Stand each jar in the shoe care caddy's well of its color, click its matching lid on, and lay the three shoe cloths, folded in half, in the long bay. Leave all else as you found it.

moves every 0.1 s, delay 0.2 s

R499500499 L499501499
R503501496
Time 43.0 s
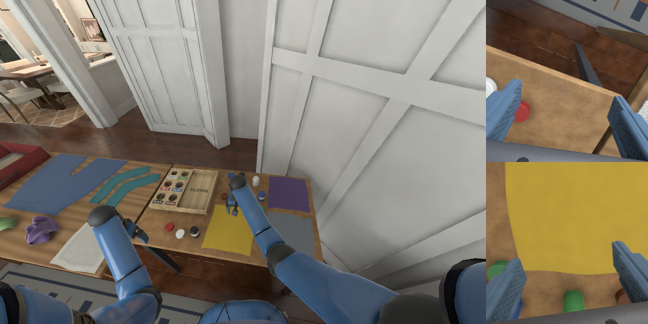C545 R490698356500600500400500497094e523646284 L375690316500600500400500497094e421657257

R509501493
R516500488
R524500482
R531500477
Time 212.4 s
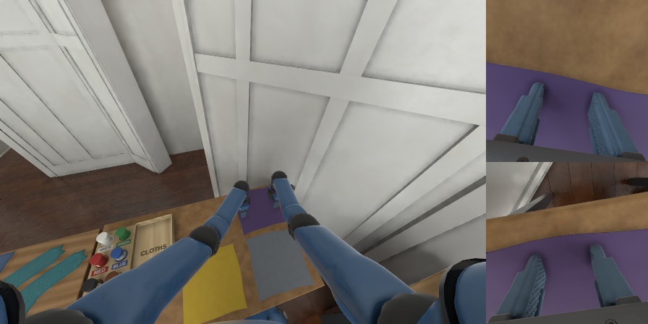C545 R543720378500600499529499404050e546634300 L495721364499600500470500596050e466636291

L499501496
R500502494500500500494 L499501496500500500495
L499502496
R501501494 L499502496499500500495
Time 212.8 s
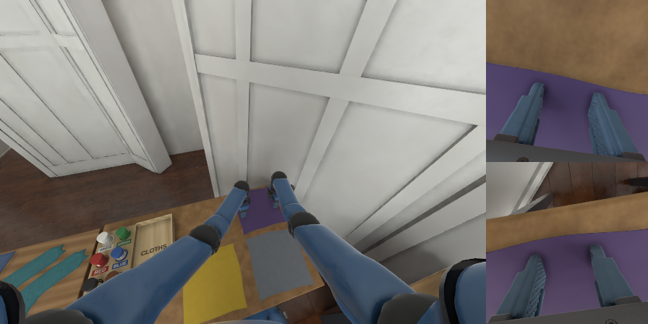C545 R543721379500600500529500404050e546633302 L495721365499600501470499596050e466635292

hold
R500501495 L499502496500500499497
R500501495
hold
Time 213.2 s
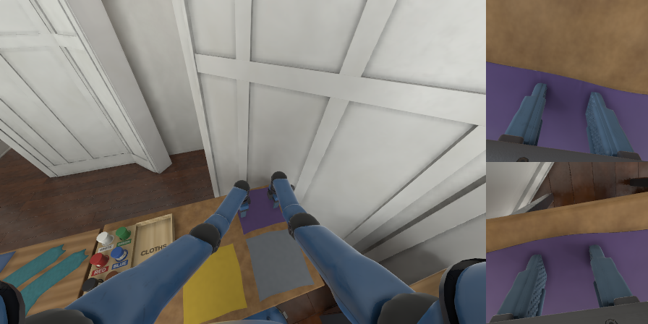C545 R543721379500600500529500404048e546634301 L495721365499600500470500595045e466634293

L499501496500500500496
R500502495500500501494 L499501495500500500496
L499502495
R501501494500500500497 L499502496500500500497
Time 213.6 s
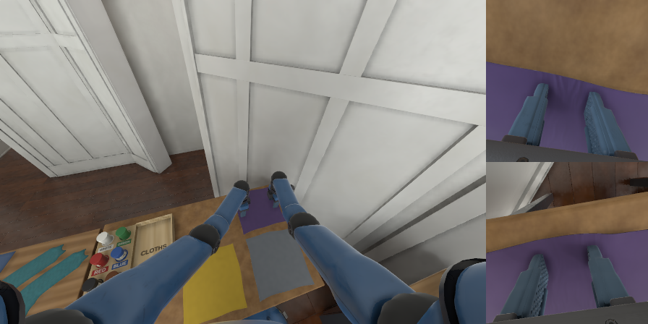C545 R543721379500600500529500404045e546634301 L495721365500600500470500595041e466635292

hold
R501501494499500500496 L498502496500500500496
hold
R500501494500500500497 L498502495500500500497
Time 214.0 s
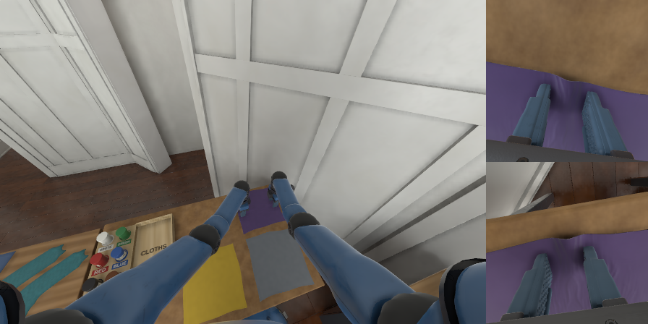C545 R543721379500600500529500404036e546634301 L495721365499600500470500595037e466635292

hold
R501502493500499500496 L498502496500501500496
hold
L498502496500500500497
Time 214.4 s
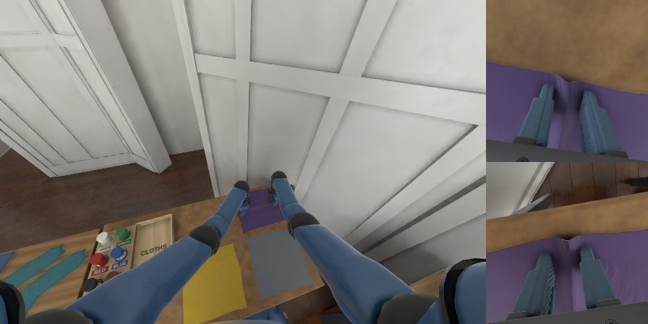C545 R543721379500600500529500404030e546633301 L495721365500600501470499595031e466635292

hold
R501501494499500500494 L498502496500500500496
hold
R500502494500500501497 L498502496500500500497
